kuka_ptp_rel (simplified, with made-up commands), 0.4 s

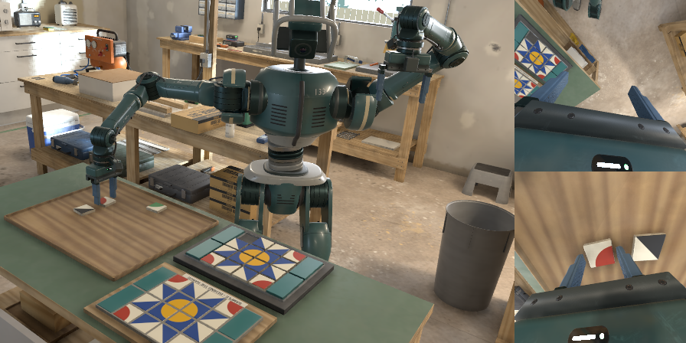R joints 92 121 -114 101 -96 68 -76, 162 -615 28, 0 -1 -100, 84 -55 0, 57. L joints 157 47 -118 100 -45 106 -132, 349 242 458, 1 0 -100, 0 100 0, 110. Torso joints 427. Base. Camera 1681 -238 750, -93 7 -37, 5 100 7

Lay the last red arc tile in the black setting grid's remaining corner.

R: PTP_REL {A1 -0.02, A2 -0.33, A3 -0.69, A4 -0.32, A5 0.01, A6 -0.70, A7 -0.19}
